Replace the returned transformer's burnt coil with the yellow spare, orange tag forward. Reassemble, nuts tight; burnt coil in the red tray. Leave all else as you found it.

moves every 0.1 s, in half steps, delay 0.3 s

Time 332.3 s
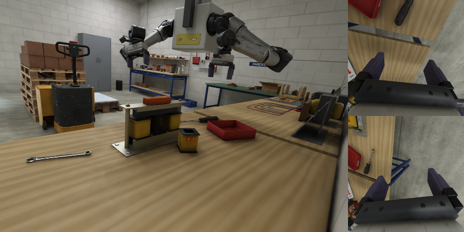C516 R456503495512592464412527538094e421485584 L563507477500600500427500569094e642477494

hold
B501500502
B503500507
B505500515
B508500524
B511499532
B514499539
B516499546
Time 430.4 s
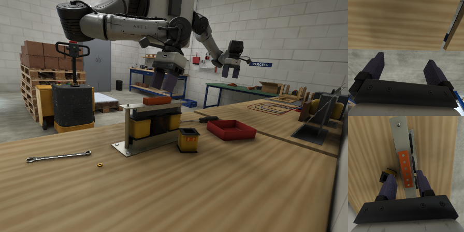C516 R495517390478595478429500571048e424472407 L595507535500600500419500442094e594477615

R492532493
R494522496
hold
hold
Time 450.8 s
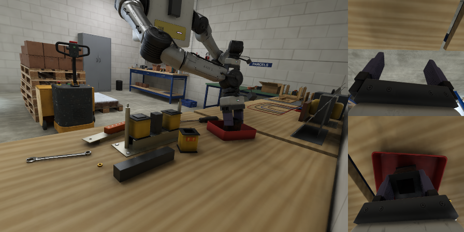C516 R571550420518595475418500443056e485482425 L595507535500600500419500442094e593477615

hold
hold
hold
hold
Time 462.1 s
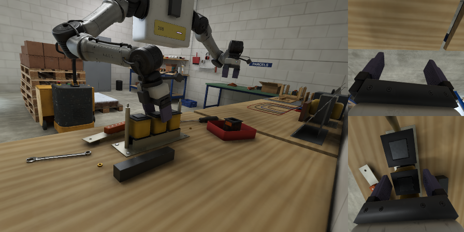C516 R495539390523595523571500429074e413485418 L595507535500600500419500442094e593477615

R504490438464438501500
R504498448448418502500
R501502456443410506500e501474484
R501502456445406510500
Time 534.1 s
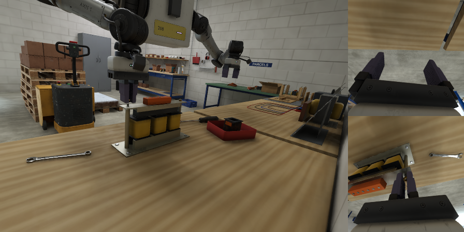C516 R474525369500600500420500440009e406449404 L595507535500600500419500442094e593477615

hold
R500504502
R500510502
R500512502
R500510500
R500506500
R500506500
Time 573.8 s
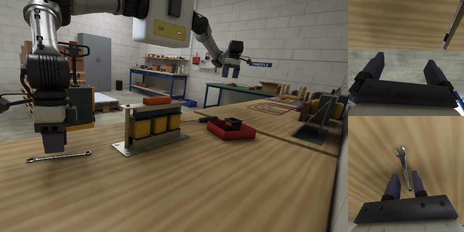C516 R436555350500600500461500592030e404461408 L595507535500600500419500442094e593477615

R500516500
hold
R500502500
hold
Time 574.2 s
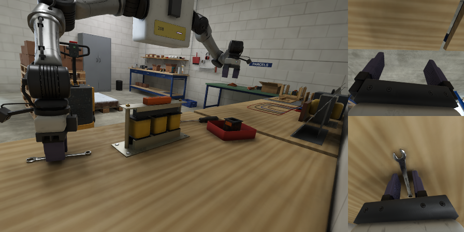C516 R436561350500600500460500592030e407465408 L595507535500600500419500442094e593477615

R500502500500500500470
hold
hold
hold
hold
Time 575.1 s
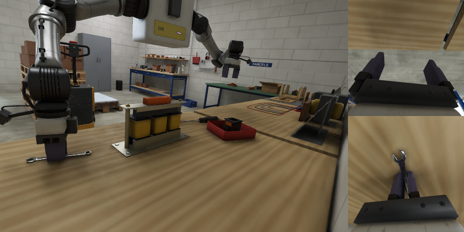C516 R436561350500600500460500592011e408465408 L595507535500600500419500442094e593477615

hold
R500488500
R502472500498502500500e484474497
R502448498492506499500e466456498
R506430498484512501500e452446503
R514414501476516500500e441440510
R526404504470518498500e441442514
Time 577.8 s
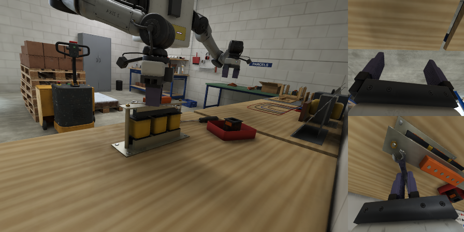C516 R492526369500600500511500599011e421454400 L595507535500600500419500442094e593477615

R498514500500498500500
R494514502
R490506499
R490500497
R490500497
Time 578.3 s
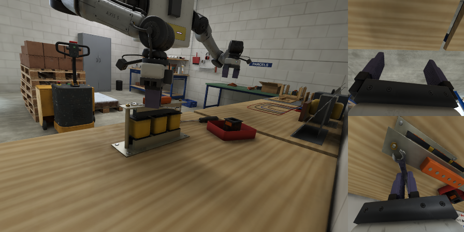C516 R492528369500600500511500599011e421454401 L595507535500600500419500442094e593477615

R490500499
R490500499
R492500499
R492500499
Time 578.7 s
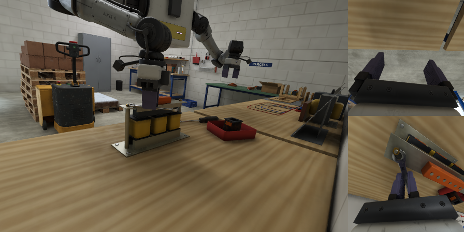C516 R490528369500600500511500599011e419455401 L595507535500600500419500442094e593477615

hold
hold
hold
R498500494500514502500
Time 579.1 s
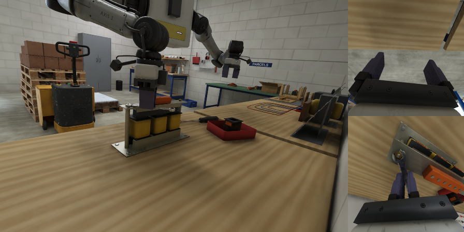C516 R488528369500600500510500599011e418454401 L595507535500600500419500442094e593477615

R497500488500528502500
R495500482500538500500
R493500479500542500500
R491500479500544500500e504496498
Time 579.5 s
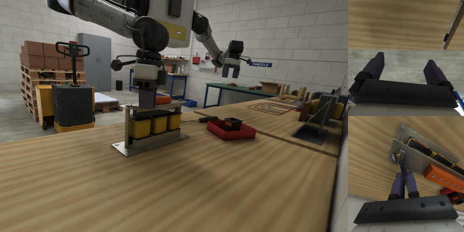C516 R488528368500600500517500599011e418454401 L595507535500600500419500442094e593477615

R489500479500544500500
R487500479500544500500
R485500481500544502500
R483500481500546502500
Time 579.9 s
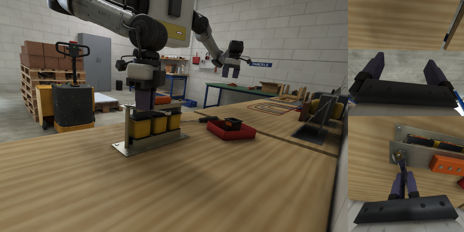C516 R487528364500600500545500589011e419455401 L595507535500600500419500442094e593477615

R483500483500546500500
R481500483500544500500
R479500484500546500500
R477500486498546502500
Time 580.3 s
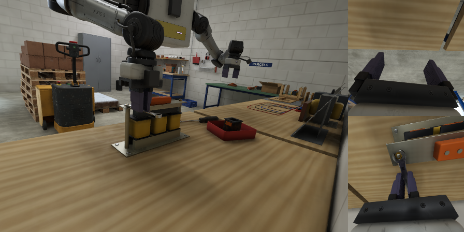C516 R484528360500600501571500570011e419455401 L595507535500600500419500442094e593477615

R475500486498546502500
R475500488500546502500e488492501
R473500490500546502500
R471500492500548502500
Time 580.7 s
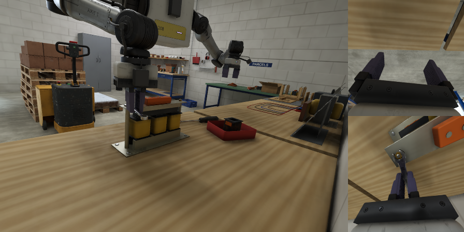C516 R482528358500600500588499548011e417455402 L595507535500600500419500442094e593477615

R470500494500548502500
R470500498500548502500
R468500500500548502500
R468500502500548502500
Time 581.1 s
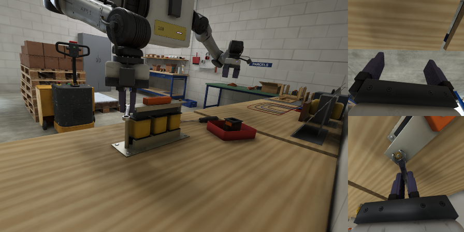C516 R478528356500600501598499519011e415455402 L595507535500600500419500442094e593477615

R468500504500548502500
R467500508500548502500
R467500510502548502500
R469500512502548502500
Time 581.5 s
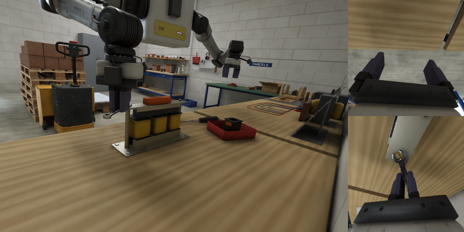C516 R473528356501600500599499483011e411455403 L595507535500600500419500442094e593477615

R471500516502548502500e477490506
R473500516502542502500
R477500516504536502500
R481500513504524502500
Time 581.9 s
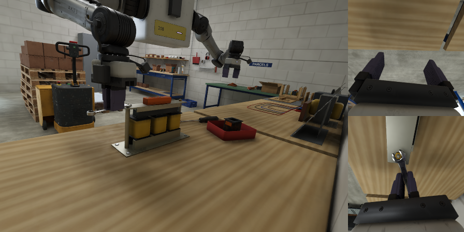C516 R469528357501600499588499452011e407455405 L595507534500600500419500442094e593477615

hold
hold
R494500504504498502500
R498500500504492502500
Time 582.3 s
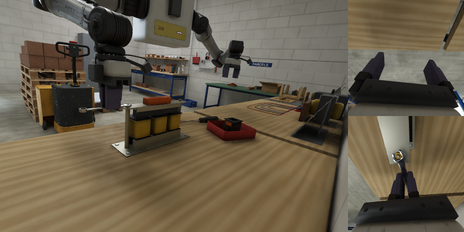C516 R466528359501600498578498437011e404453406 L595507534500600500419500442094e593477615

R501500492504488502500
R501500486502488500500
R497500482500492500500
R495498482500496500500
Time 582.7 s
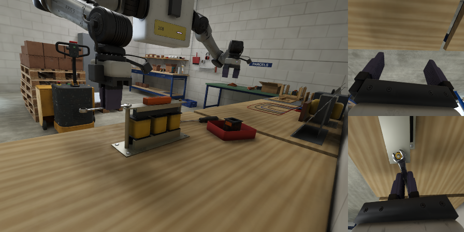C516 R466528359500600500579500439011e405454405 L595507535500600500419500442094e593477615

R497486490500492500500
R502472498498484500500
R515460517492460499500
R529458536488432499500
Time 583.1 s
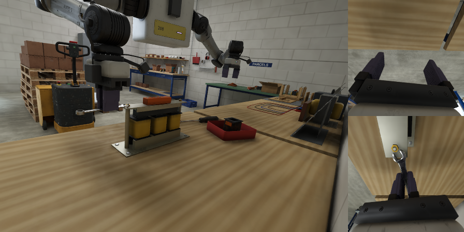C516 R466528355500600500582500443011e407454405 L595507535500600500419500442094e593477615

R542464555480410501500e478478504
R553474568474400502500e484482503
R557482574472396506500e492490501
R561488577473394508500e502496498
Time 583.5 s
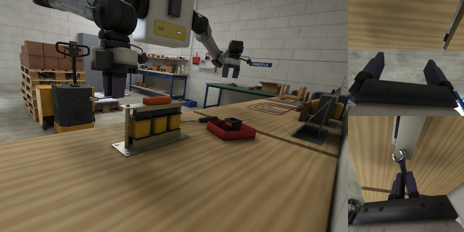C516 R470520360501600494597497476011e404451405 L595507535500600500419500442094e593477615

R561492579475394512500
R562494581479392515500
R562496583485394519500
R562500583490394521500e545498481
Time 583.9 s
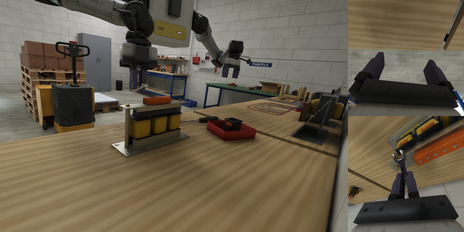C516 R480516373507597478591503541011e402448405 L595507535500600500419500442094e593477615

R560502584496394524500
R558502584500392526500
R558506586506392527500
R558508586510392527500e586496480
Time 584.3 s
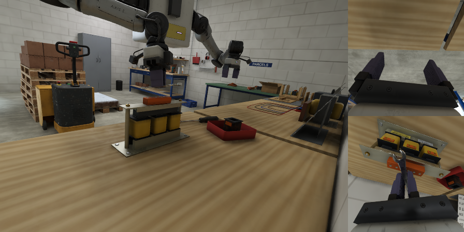C516 R495516392514596476526520594011e408449403 L595507535500600500419500442094e593477615

R556512584512394525500e593494483
R552516582512394523500e597498489
R545524573511402519500e590508496
R536530557509418513500e572512501
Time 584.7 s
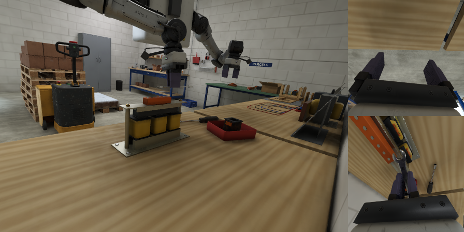C516 R507517410509599490449514585011e424449399 L595507535500600500419500442094e593477615

R522532534506446506500e546512503
R507528513502474502500
R502518502500490500500
hold
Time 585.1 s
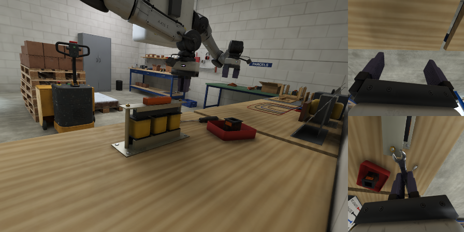C516 R516522424500600500407500537011e442450397 L595507535500600500419500442094e593477615

R500500500
hold
hold
hold
R498506500500498500500
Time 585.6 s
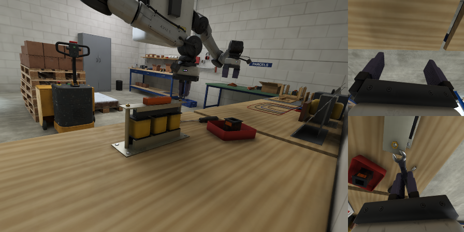C516 R516526425500600500404500530011e445451398 L595507535500600500419500442094e593477615

R496512500500496498500
R496514496
R499508492
R501502490
R501500490
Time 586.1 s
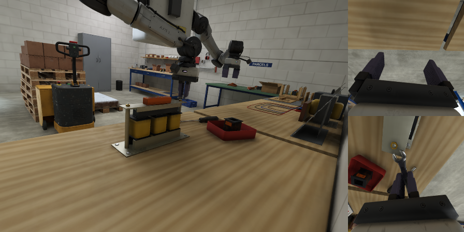C516 R516527425500600500404500528011e444452398 L595507535500600500419500442094e593477615

R499500490
R499498486
R499498488
R499500492
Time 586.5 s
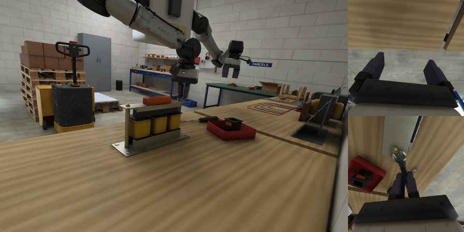C516 R516528424501600501404500528011e444452398 L595507535500600500419500442094e593477615

hold
hold
hold
R504500498500512502500
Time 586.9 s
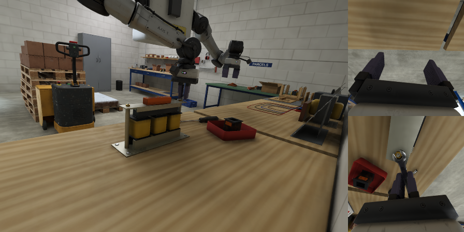C516 R516528421501600500404501528011e443452398 L595507535500600500419500442094e593477615

R510500497500526502500
R517500493500538500500
R519500489500544500500
R519500487500546500500
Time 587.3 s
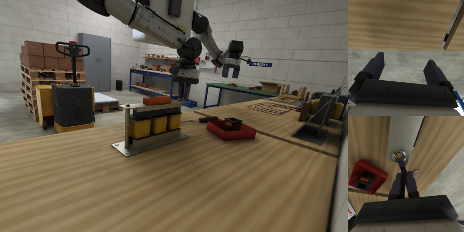C516 R517528421500600500406500533011e443452398 L595507535500600500419500442094e593477615

R517500485500544500500
R517500485500544500500
R515500483498544500500e510502501
R515500481498546498500
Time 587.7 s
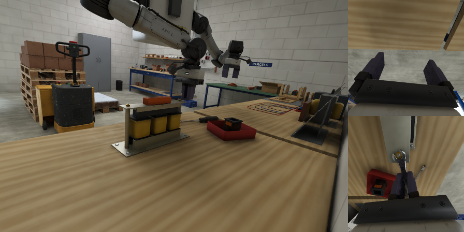C516 R520528420500600500418500557011e446454398 L595507535500600500419500442094e593477615

R514500479500546498500
R512500477500546500500
R510500477498546500500
R508500474498546500500
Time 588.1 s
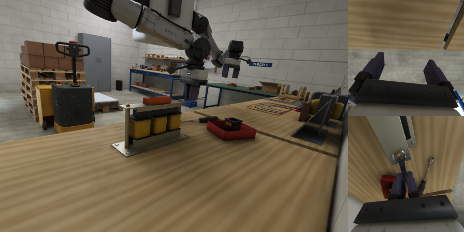C516 R524528416500600500443500582011e448455399 L595507535500600500419500442094e593477615

R506500474498546500500
R504500472498546500500
R502500472498546500500
R500500470498548500500e496498500
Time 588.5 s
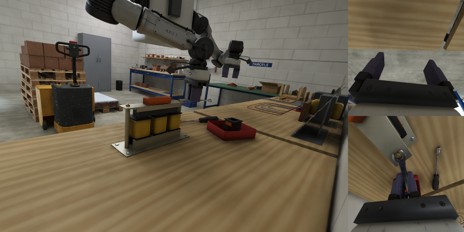C516 R526528412500600501471499596011e449457399 L595507535500600500419500442094e593477615

R498500470498548500500
R496500470498548500500
R492500469498548500500
R490500469498548500500
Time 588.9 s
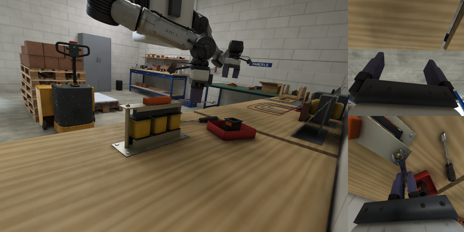C516 R526528408500600501503499600011e449458400 L595507535500600500419500442094e593477615

R488500469498548500500
R484500471498548500500
R482500471498548500500
R480500472498548502500
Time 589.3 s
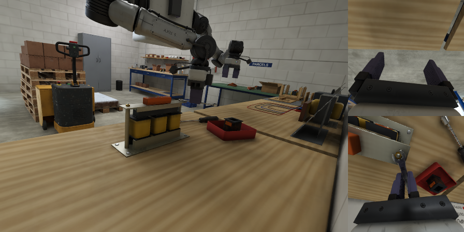C516 R526528404500600501534499594011e447459400 L595507535500600500419500442094e593477615

R478500472498548502500e484496497
R476500476498544502500
R477500478498538502500
R481500485498524502500
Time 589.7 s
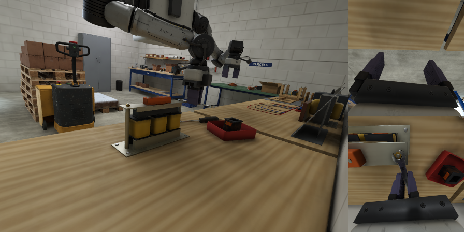C516 R524528400501600501561499579011e445460400 L595507535500600500419500442094e593477615

hold
hold
hold
R492500495498498502500
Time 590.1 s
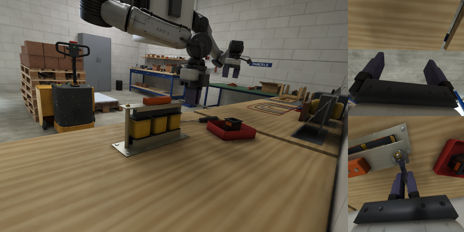C516 R522528398501600501575499566011e443460400 L595507535500600500419500442094e593477615

R498500500498492502500
R504500500500488502500
R512500501500486502500
R518498495
R519496491
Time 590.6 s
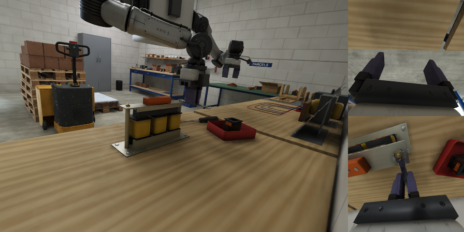C516 R522528398501600500574499567011e443460400 L595507535500600500419500442094e594477615

R510486495500498500500
R500472498
R481454489
R460444477
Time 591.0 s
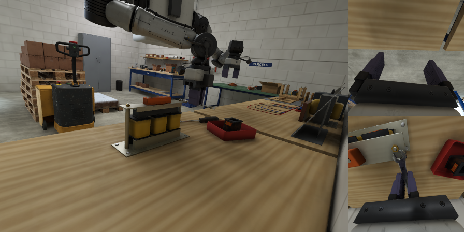C516 R526527397500600500570500572011e446460400 L595507535500600500419500442094e593477615

R434452463
R415468456e422466494
R403484449500498500500
R401494449498492500500
